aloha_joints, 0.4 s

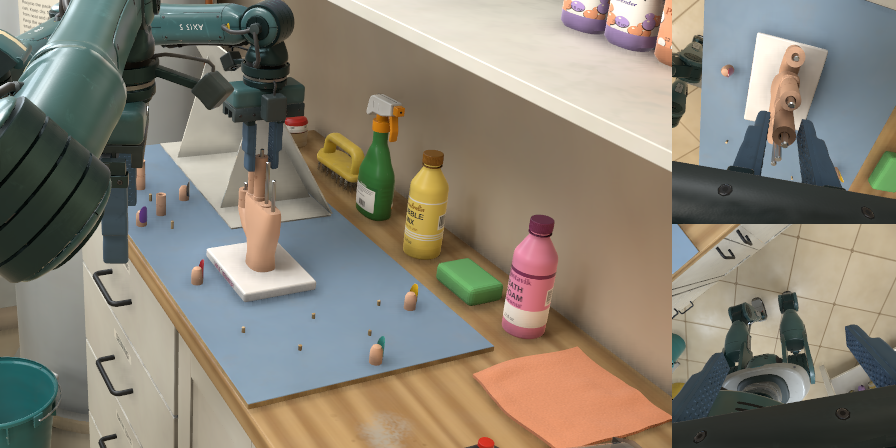R joints 134 45 -87 127 -44 97 -94, 252 -139 348, 0 0 -100, 0 -100 0, 110. L joints 96 75 -86 104 -86 99 -41, 417 399 196, 0 0 -100, 94 35 0, 27. Torso joints 448. Base. Camera 318 -960 735, 14 89 -42, 99 -12 7
[1.671, 1.310, -1.495, 1.807, -1.507, 1.735, -0.709, 0.25, 2.333, 0.784, -1.515, 2.218, -0.777, 1.696, -1.639, 1.00, 0.448, 0.000, 0.000, 0.000]

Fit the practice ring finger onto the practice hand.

[1.679, 1.311, -1.488, 1.804, -1.502, 1.749, -0.712, 0.36, 2.333, 0.784, -1.515, 2.218, -0.777, 1.696, -1.639, 1.00, 0.448, 0.000, 0.000, 0.000]
